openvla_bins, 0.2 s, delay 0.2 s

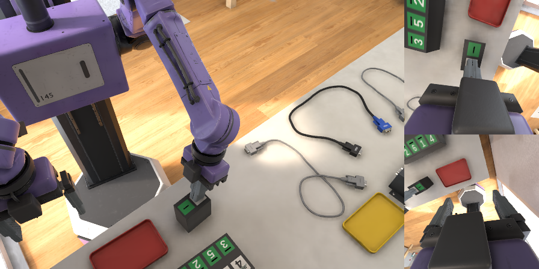R -259 140 543, 3 64 77, -89 37 -27, 94. L -10 136 738, -16 75 64, -66 -56 50, 0. Camera 749, -3 -64 -77

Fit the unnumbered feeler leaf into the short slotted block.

128 128 128 128 128 128 255 128 128 128 128 128 128 49
